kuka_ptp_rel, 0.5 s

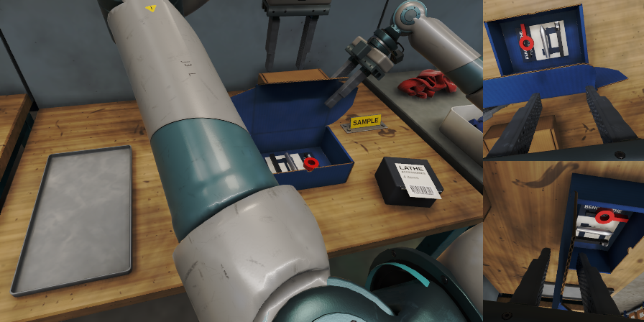R joints 72 29 -53 82 97 -88 -43, 690 -80 177, -3 62 -79, -100 -3 2, 38. L joints 107 19 -87 81 101 -99 64, 665 66 295, 8 0 -100, -2 100 0, 64. Torso joints 625. Base. Camera 33 314 612, 70 -18 -69, -20 -98 5

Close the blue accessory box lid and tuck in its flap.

R: PTP_REL {A1 7.25, A2 4.74, A3 0.72, A4 -2.55, A5 3.71, A6 -8.58, A7 8.35}
R: GRIP(64.3)
L: PTP_REL {A1 -1.87, A2 12.76, A3 1.47, A4 3.69, A5 0.79, A6 -0.39, A7 -14.15}
